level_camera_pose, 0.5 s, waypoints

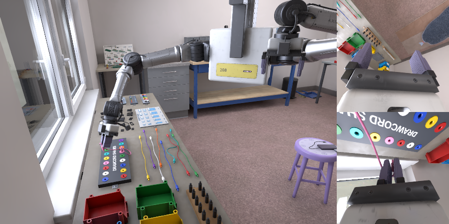R -324 518 897, -23 90 -38, 73 -10 -67, 10. L 367 152 707, 0 100 0, 87 0 -49, 94. Base. Camera 634, -1 37 93, 100 4 0
R419629474477590462573490433010 L592538427500600500587500451094 B500500500

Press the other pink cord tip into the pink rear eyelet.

R419643474473589463580499440000
